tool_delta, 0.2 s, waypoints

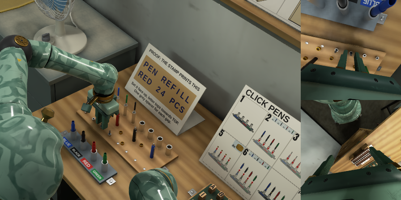R 79 915 511, 0 100 0, -21 0 98, 110. L -51 1121 1076, -1 100 0, -67 -1 74, 22. Base. Camera 1159, 7 68 73, 99 -10 0

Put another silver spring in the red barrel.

R500500500 L500500500500500501478 B500500500
